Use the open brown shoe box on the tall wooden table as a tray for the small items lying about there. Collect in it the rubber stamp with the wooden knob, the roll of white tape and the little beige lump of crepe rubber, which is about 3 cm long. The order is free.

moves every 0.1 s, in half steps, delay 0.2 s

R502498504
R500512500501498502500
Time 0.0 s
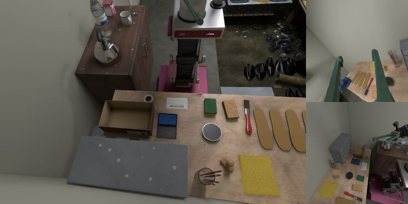C561 R540583371555507417421535450096e535510476

R500534496502498506500
R501562491506496508500
R502586495507492512500
R503600501509488516500
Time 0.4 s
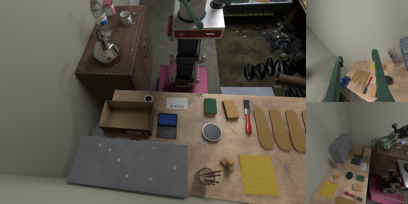C561 R540590370557510418421533449096e530511470

R502606506509488518491
R505606507510488520500
R506606508511486521487
R504606509512484523500
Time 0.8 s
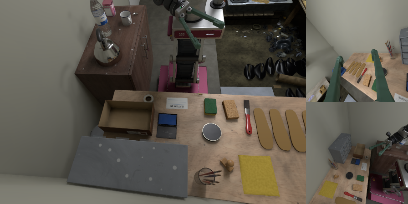C561 R541612370561522424422527444087e519517454

R503606512512484525493
R503606514512482525500
R503604512510482524494
R503604514510482524500
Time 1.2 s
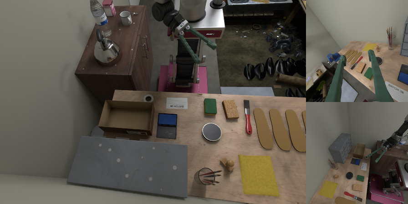C561 R542635372565538435425518436074e511525439

R503604514511482526493
R505602513508482525500
R503604514508482525494
R503604514507482523500
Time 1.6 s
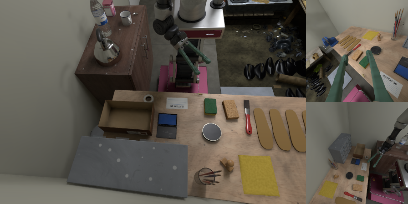C561 R543658374566553447433509427061e507536425

R503602514506484521500
R504604516506484521500
R503604514506484519500
R503600512504488516500
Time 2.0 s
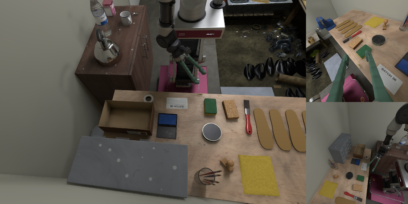C561 R544681376563565458442503419055e507549412

R503594512503492512500
R503574512501494508500
R501546508
R500520504
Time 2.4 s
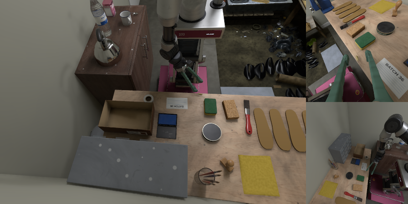C561 R545701378560571464448500414055e507565401

hold
hold
hold
hold
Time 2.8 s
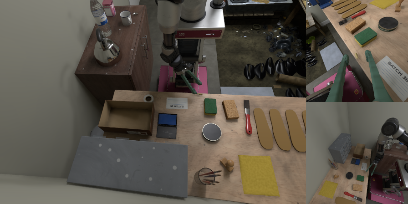C561 R545703378560572464448500414055e507568399

hold
hold
R503498507
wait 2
R503502503
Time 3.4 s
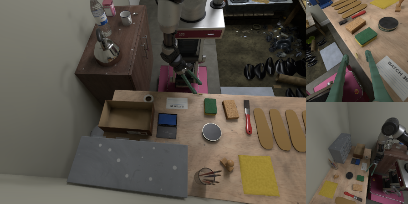C561 R545703379560572464448500414055e507568399

R512516502
R523532499
R531546496
R532548493
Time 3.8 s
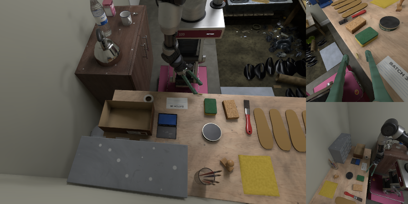C561 R547707378560572464448500414055e508571397

R522536495
R513522499
hold
hold
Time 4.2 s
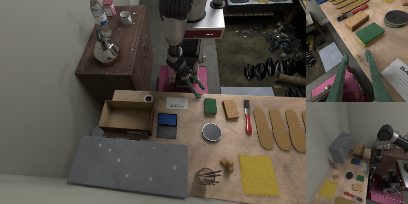C561 R552715377560572464448500415055e510580393

hold
R502500504500500500460
R502500504500500500460
R502498504500500500460
R502498504500500500464
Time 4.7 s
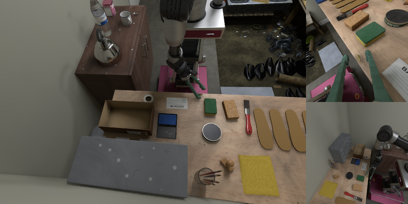C561 R552715377560572464448500415047e510580393

hold
hold
R494490502500502500500
R485476500500506500500
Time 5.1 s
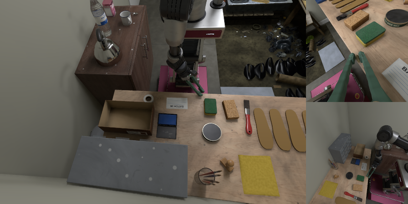C561 R552715377559572464448500415010e511580393

R468458491501512502500
R447444481501518502500
R432438472501522502500
R424438468501526502500
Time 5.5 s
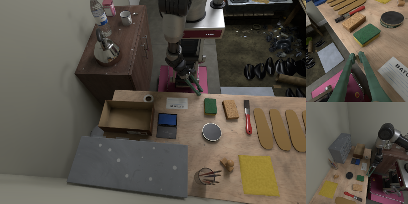C561 R547709375556573460443500418010e508571397

R431446470501526502500
R444458475501522502500
R461472484500516500500
hold
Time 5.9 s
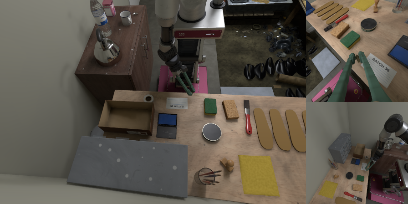C561 R531697367547574452429500430010e505559405

R498498501
hold
hold
hold
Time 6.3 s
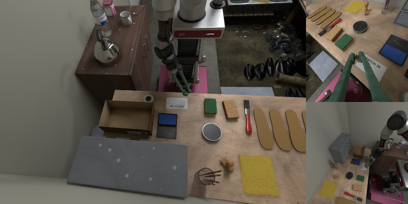C561 R528695365545574450425500434010e505557406

R481494495501504502500
R456490483501510502500
R431484470503518501500
R415478461503526501500
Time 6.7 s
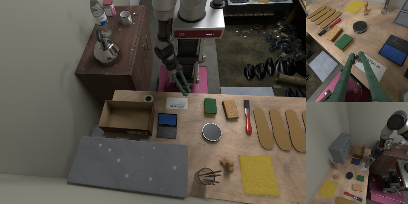C561 R525694364543575449424500435010e504556407

R409474457501530502500
R409474457501532502500
R408474455503536503500
R408474455503538503500
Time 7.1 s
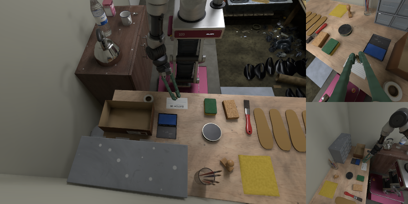C561 R507690355533576443413500450010e500553412

R410476459502538504500
R410482459501538502500
R409492457503536501500
R410506455503536501500
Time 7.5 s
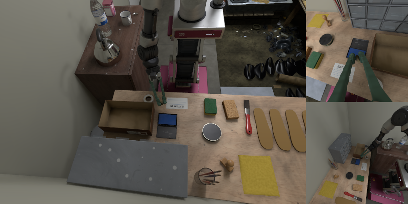C561 R487686344515578439403500476010e500551414

R419530460503534501500
R430556466503534501500
R449580476503530501500
R470592484501524502500
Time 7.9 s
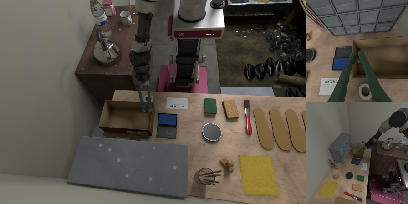C561 R468690334500580440400501501010e496560409

R486590493501514502500
R497576499
R502552504
R504530505501500502523
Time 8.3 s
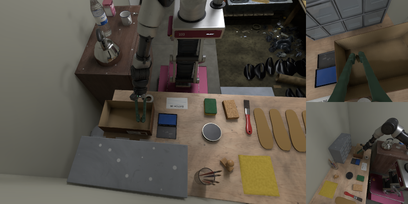C561 R461708330491581442401501516010e497576400

R506512504
hold
hold
hold
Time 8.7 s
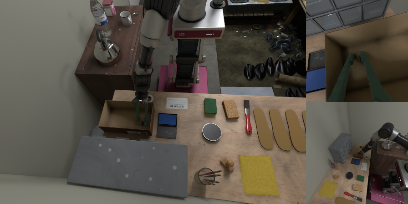C561 R461714330490581442401500517033e498580398

hold
hold
R503488507
R505474513497500499500
R507448523496502500500
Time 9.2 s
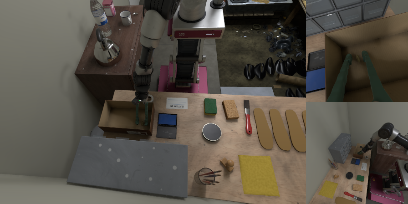C561 R461713331490581442401500517033e499579398

R510430535496504500500
R513418547494504500500
R516420560492504501515
R519434572492506501500
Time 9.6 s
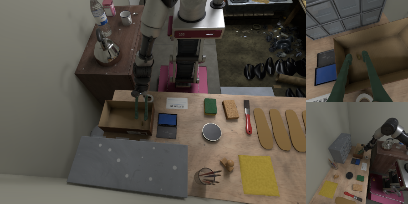C561 R463699337488579439402500519033e502566402

R521450582492506501535
R524470590492506501500
R525490598490506502530
R524514596490506502500
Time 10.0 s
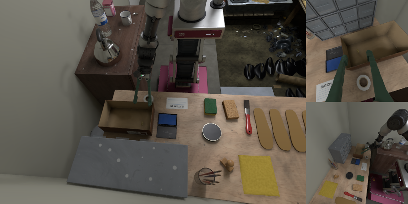C561 R467688354484574435403500524070e507554407

R521534593492506501511
R519552579494504500500
R514558559494504500500
R507546534
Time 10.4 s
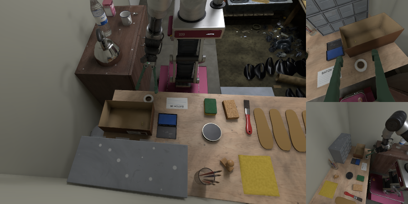C561 R471693373480570431404500528095e503563403

R504528516
R502510506
hold
R499500503
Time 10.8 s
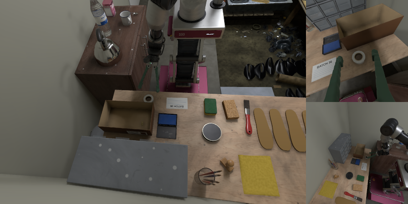C561 R472700377478569430405500530095e500572400

hold
hold
hold
R498514496
R495530489
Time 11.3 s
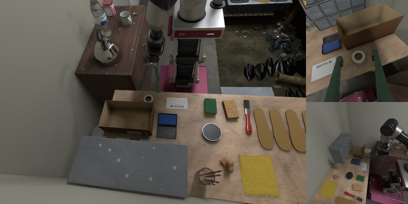C561 R472700377479569431405500530095e500572400

R493546483
R492552480
R492550480
R493540483
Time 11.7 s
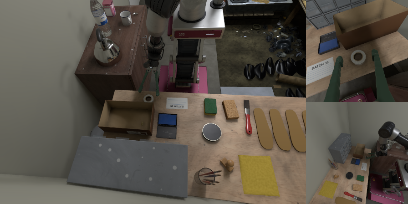C561 R471709373479569431405500530095e499581397

R496526491
R498516496
hold
hold
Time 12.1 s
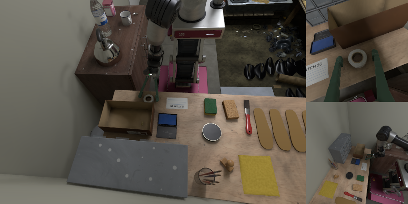C561 R470716370479569431405500530095e498587395

R499498503500498500460
R499498503500498500460
R499498503500500500460
hold
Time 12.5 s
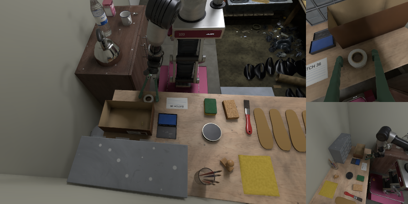C561 R470716370479569430404500529095e498587396

hold
R502500504
R502500504500500500460
R502498504500500500460
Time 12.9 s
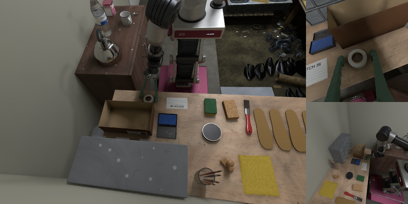C561 R470716370479569431404500530063e498587396

R501498502500500500490
R499500503500500500490
R500496504500500500490
R501482508
R502464510500498500500
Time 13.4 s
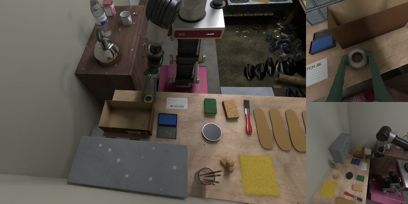C561 R470716370479569431404500530059e499587396

R499436513502498499500
R495414515504498498500
R493420509504496498500
R491438504
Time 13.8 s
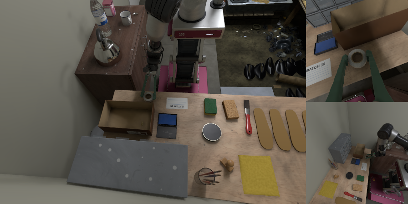C561 R470706371480570431404500529059e500573400

R492466501
hold
hold
hold
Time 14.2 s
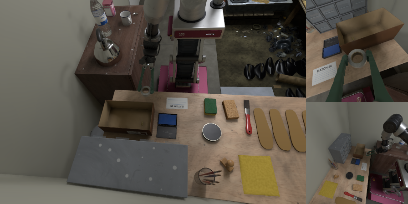C561 R468695372481571432404500527059e501564404

hold
hold
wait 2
R492480497502500499500
R481460491503498501500
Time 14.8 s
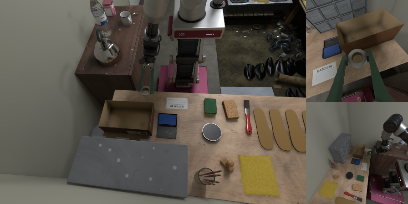C561 R468695372481571432404500527059e501564404

R465446478503498501500
R451446464504498498500
R438456450506496498500
R432474444504496500500
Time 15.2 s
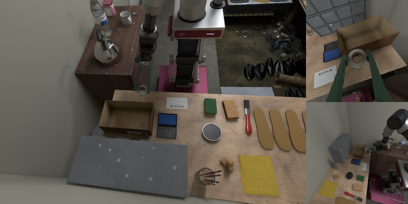C561 R461686366482572433403500526059e501554410

R429492438504496500500
R431512437504496500500
R434528439504496500500
R440540443504496500500
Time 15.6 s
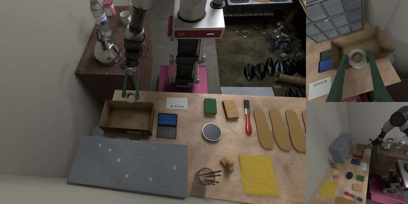C561 R446684352486575435402500522059e495555413

R446552447504496498500
R452564452504496498500
R461574462503496501500e470614465
R473582470503498501500e480618463
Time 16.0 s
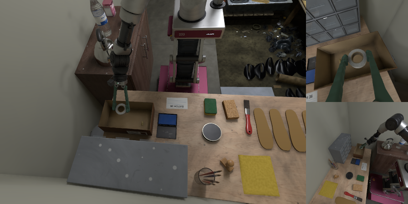C561 R434695339489578438402501519059e485570411

R486578482e485608469
R495564493500500500500e491590478
R501542502
R506524504498500501522
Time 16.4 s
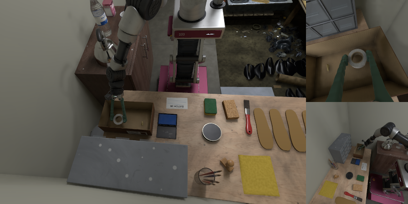C561 R429711334489579439402500518059e481587407

R507508506
hold
hold
R504500505
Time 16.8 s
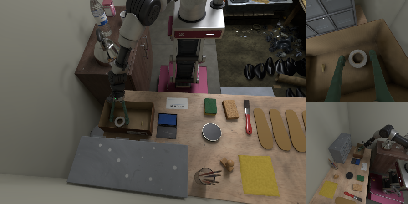C561 R429715334489578439402500518081e480590406

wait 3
R506484504
R510468503
R525444498499498498500
R545428494497496499500
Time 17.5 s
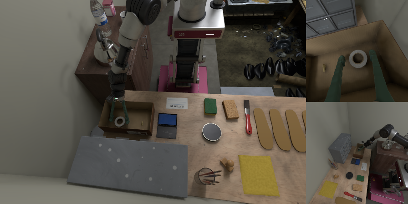C561 R429711333489578439402500518081e481587406

R564422487496494502500
R579432481496494502500
R589442474497492499500
R593450475495492498500e554476478
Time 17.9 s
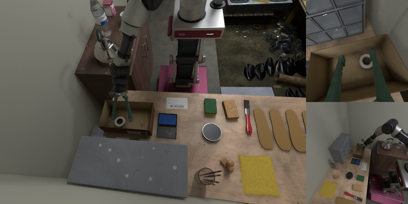C561 R441696330490577436401499514081e489572407

R593458475496492500500
R597462473496492500500
R596466471496492500500
R599470472494490500500
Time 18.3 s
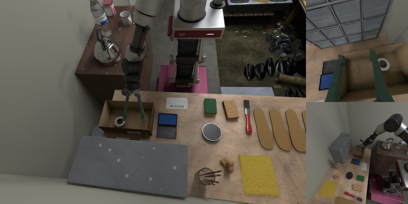C561 R461686323494574434400500509081e502562405

R603472471493490499500
R602474469493490499497
R603478466496490500500
R602482469496490500496
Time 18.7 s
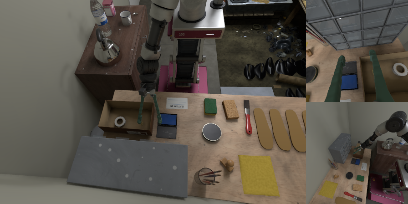C561 R482680316498571430400500502081e515557403

R604482468493490499500
R603484466493490499500
R603488466493490499500
R603490466493492499496
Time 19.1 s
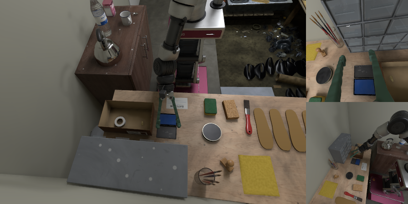C561 R503677309503569427400500495077e527555401

R603494466494492500500
R601494467494490500500
R600498465495490498500
R600500464495492498496
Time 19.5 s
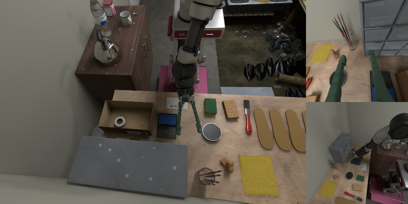C561 R525675301508565425401500489073e541556399

R600506464494492500500
R601510463494492500500
R596516461495494498500
R593524458495494498500
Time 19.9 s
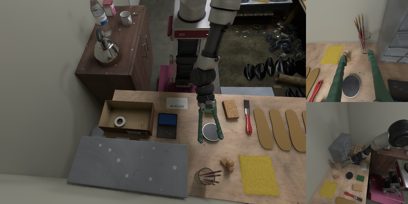C561 R546677293513563423401500483069e553561397

R582538458496494500500
R568546461
R543540474498498501500
R519526488
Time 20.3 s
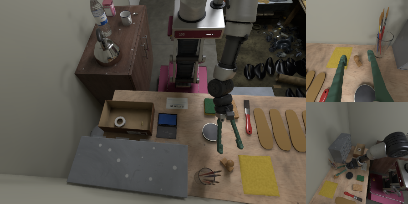C561 R563685283516561422402500480069e562573393

R506512498
hold
hold
hold
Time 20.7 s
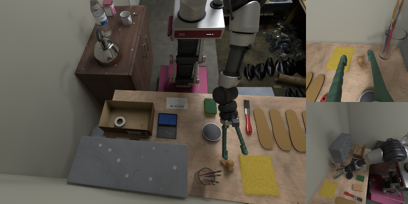C561 R565689281516560422402500480069e564578391

hold
hold
R504498505
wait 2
R502498506
hold
R502502506
R504518498
R503536492
R503552486
